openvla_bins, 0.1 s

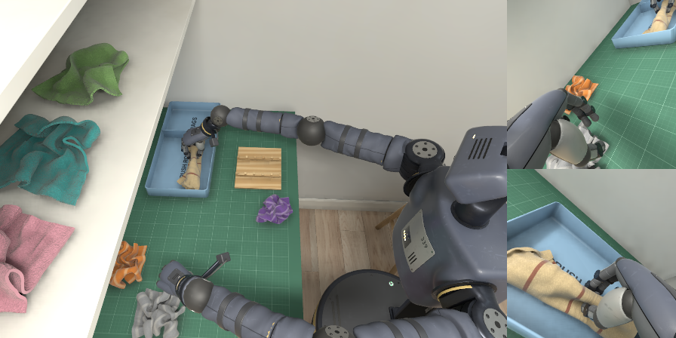R -225 -49 1357, -6 63 77, -100 -3 -5, 6, tips 14 36 124, 23 57 125, 6 56 126, -10 42 58, -22 41 52. L -197 307 994, -4 50 87, 79 55 -28, 30, tips 15 -24 125, 24 -69 125, 6 -69 125, -10 -41 66, -22 -39 60. Base. Camera 1840, 0 -63 -78

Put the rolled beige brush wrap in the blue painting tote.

128 128 128 128 128 128 27 128 128 128 129 128 128 128 128 128 128 128 129 128 129 126 128 128 128 128 128 128 80 128 128 128 128 128 128 128 128 128 128 128 128 128 128 128 128 128 128
